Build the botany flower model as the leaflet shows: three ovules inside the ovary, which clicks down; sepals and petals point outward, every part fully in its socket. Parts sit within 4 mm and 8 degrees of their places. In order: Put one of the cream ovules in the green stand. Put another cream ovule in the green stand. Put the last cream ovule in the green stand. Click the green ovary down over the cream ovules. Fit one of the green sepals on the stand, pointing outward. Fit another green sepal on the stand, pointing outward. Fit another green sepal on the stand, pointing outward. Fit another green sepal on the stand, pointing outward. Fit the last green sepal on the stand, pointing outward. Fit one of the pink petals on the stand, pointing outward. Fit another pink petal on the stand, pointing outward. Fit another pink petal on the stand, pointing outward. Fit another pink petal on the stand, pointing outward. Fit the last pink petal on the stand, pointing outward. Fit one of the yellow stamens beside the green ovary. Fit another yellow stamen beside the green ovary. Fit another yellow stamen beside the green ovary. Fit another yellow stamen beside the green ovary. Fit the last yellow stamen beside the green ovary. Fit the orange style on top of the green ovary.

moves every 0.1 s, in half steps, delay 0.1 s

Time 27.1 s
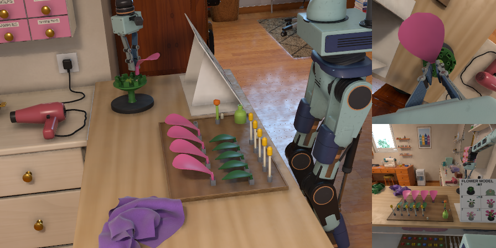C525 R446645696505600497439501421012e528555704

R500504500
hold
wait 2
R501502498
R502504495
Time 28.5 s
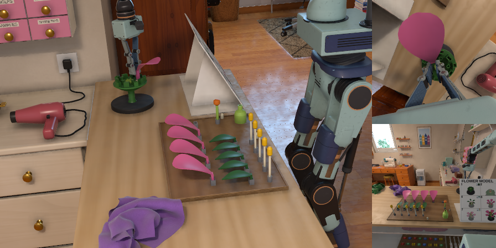C525 R446649694505600497438501421012e527556703

R500504500
hold
hold
hold
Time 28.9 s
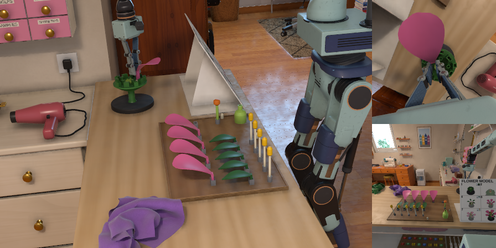C525 R446649694505600497438501421012e527557703

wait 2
R499504497
R497504497
R498504495
R497504497
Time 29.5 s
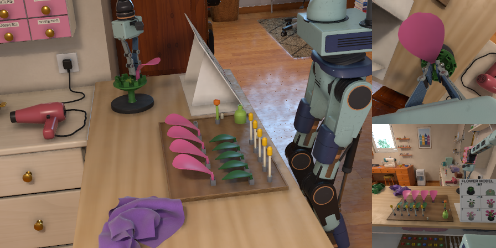C525 R446649694505600497438501421012e527557703

R497504497
hold
hold
hold
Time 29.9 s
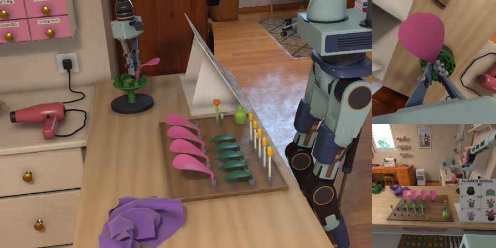C525 R445649693505600497438501421012e527558702

hold
R499496497
R501490498499496502500
R504490506499486502500
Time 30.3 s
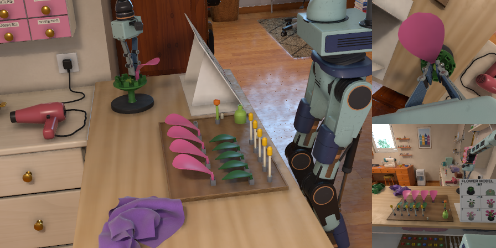C525 R445649693505600497439501421012e527558702

R509492515498478499500
R511496516499474497500
R509496515501474498500
R506500507500484500500
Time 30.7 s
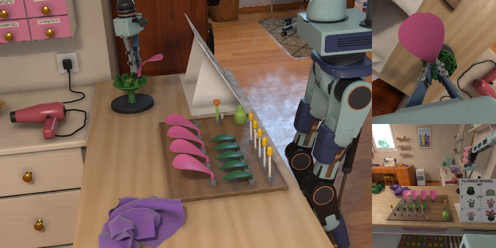C525 R447647696506600497453500412012e528555705

hold
hold
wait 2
R499502502
R501502503
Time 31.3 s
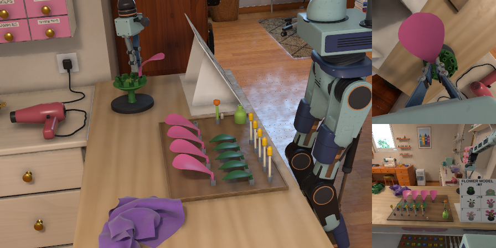C525 R448647696505600498457500410012e528554706

R501504503
R499504502
R499506502
R500506500
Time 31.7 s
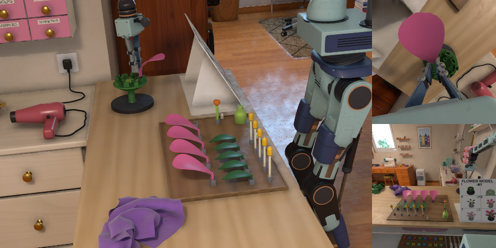C525 R448648697505600498457500410012e528555706

R500504500
R500504500
R500504500
R499502497
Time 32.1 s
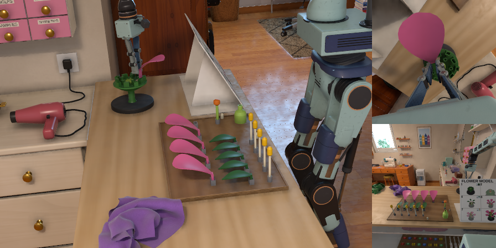C525 R448649697505600498457500410012e528555706

hold
R498500495
R498502495
R498502495
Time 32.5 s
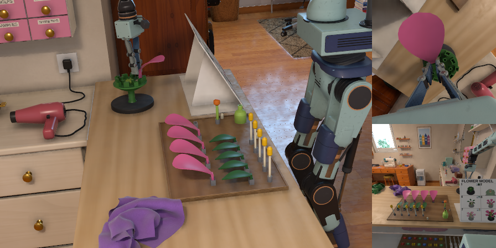C525 R447649696505600498457500410012e528556705

R497500497
R497500497
R500500496
R500500496
